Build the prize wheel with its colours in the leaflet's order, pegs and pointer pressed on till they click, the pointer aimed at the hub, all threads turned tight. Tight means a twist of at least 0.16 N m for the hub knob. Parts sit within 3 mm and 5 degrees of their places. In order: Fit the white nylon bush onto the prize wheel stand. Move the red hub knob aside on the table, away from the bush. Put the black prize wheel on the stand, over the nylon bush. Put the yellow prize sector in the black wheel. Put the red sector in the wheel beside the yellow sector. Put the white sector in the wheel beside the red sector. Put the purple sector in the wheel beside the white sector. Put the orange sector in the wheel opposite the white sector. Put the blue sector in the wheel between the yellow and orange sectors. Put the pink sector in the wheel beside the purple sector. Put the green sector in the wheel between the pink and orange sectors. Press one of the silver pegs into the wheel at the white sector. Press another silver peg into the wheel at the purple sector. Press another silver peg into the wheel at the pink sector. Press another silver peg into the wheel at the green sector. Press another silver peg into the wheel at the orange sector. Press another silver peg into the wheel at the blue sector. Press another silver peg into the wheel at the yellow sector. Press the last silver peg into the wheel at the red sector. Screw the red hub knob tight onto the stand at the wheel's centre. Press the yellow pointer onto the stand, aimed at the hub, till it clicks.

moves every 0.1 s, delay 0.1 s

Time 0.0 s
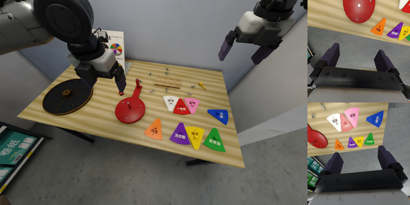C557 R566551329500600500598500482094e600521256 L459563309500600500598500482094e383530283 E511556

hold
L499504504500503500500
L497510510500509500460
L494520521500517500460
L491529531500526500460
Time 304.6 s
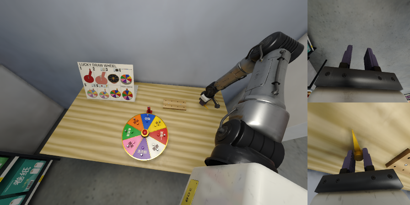C556 R596674364500600500413500450023e608550341 L412640192500600500600500493034e415576113 E444557

R441485490500510500500
R441486490499510500500
R441486490500511500500
R440486489500511500500
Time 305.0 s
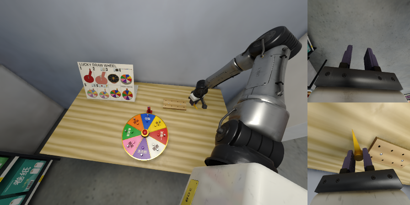C556 R572668359500600500407500464023e607551342 L412640192500600500600500493034e415576113 E444557

R440486490500511501500
R440486490500511501500
R441486490500510500500
R441486489500510500500
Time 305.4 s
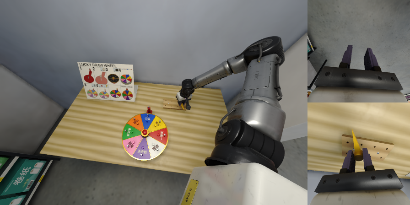C556 R546662355500600500402500479023e607565344 L412640192500600500600500493034e415576113 E444557

R441487489500510500500
R441487490500511500500
R440486490500511501500
R440486490500510501500
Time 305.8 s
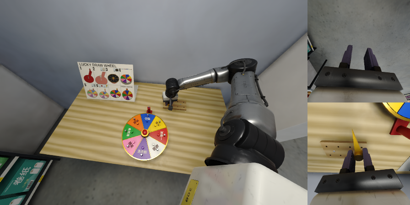C556 R521656351500600500400500495023e597590346 L412640192500600500600500493034e415576113 E444557

R442487490500510500500
R448490491500509500500
R457494492500507500500
R471499494500505500500
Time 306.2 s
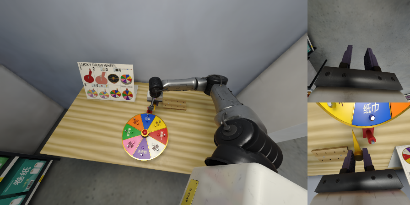C556 R497651347499600500400499509023e578609347 L412639192500600500600500493034e415576113 E444557

R484502497500503500500
R494503499
hold
hold
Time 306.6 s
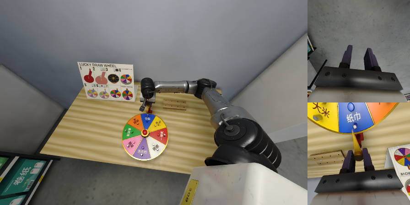C556 R491651346500600500401500512023e573611346 L412640192500600500600500493034e415576113 E444557

hold
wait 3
R501503501500501500500
R502507501
R501509501500501500500
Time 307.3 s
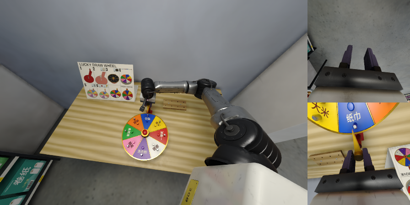C556 R492653346500600500401500513023e573612346 L412640192500600500600500493034e415576113 E444557

R500508500
R500506500
R500505500
R500505500
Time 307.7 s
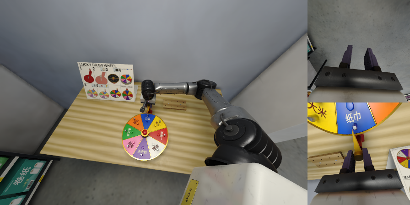C556 R492656346500600500401500514023e574613346 L412640192500600500600500493034e415576113 E444557

R500506500
R500506500
R500506500
R500504500
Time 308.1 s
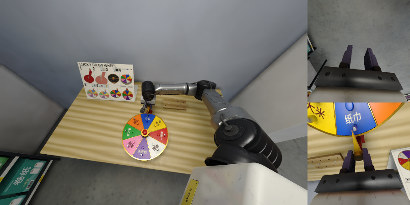C556 R492658346499600500401500514023e574613345 L412640192500600500600500493034e415576113 E444557

hold
hold
hold
R500502501
R500505501
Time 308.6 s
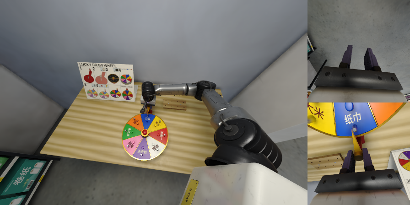C556 R492659346499600500401499514023e574614345 L412640192500600500600500493034e415576113 E444557

R500507501
R500508501
hold
hold
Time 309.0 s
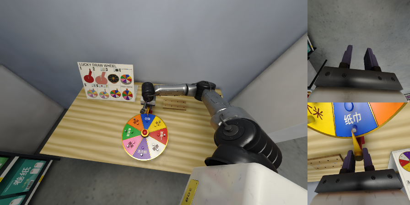C556 R492660346499600500401499513024e573614345 L412640192500600500600500493034e415576113 E444557

R500502501
R500499501
hold
hold
R500499501500500500521
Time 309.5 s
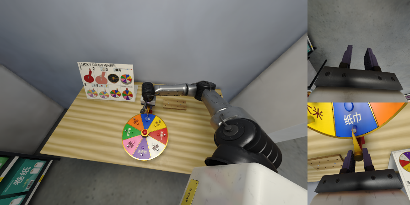C556 R492660346500600500401500513023e573614345 L412639192500600500600500493034e415576113 E444557

hold
hold
hold
hold
hold
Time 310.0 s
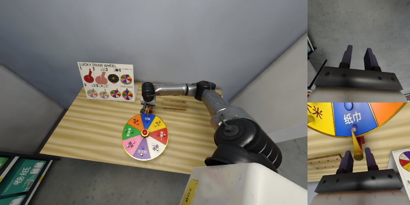C556 R492660346499600500401500514043e573614345 L412640192500600500600500493034e415576113 E444557

hold
hold
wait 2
R500496500
R501491500
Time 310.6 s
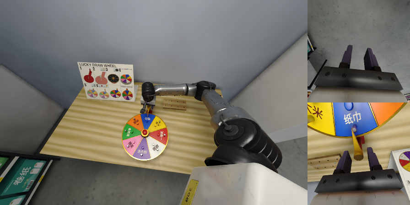C556 R492659346500600500401500513044e573614345 L412640192500600500600500493034e415576113 E444557

R503481501
R507472502500500500526
R516463505
R525457509e524467509
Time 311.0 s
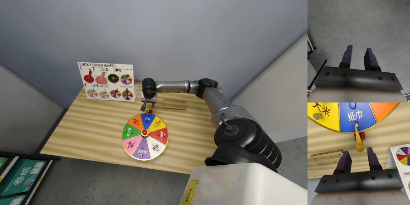C556 R495648347499600500401499514045e577608347 L412639192500600500600500493034e415576113 E444557

R535456512
R542459514
R548466515
R550473516
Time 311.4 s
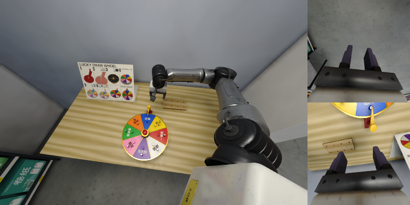C556 R512631353499600500401499514070e594588349 L412640192500600500600500493034e415576113 E444557

R549485516
R544497515
R532506511
R520509506
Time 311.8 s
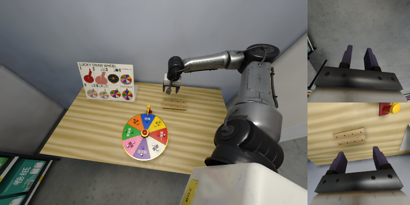C556 R530628359499600500401499514070e607560343 L412640192500600500600500493034e415576113 E444557

R509506502
R503502501
hold
hold
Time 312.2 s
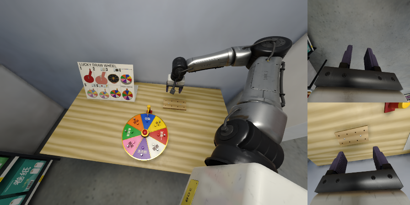C556 R533630359499600500401499514070e608557342 L412640192500600500600500493034e415576113 E444557

hold
hold
hold
hold
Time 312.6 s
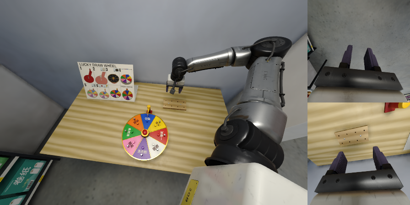C556 R532630359499600500401499514070e608557342 L412640192500600500600500493034e415576113 E444557

hold
hold
hold
hold
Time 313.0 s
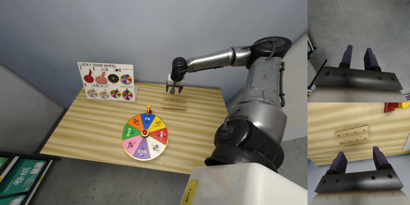C556 R532630359499600500401499514070e608557342 L412640192500600500600500493034e415576113 E444557

done
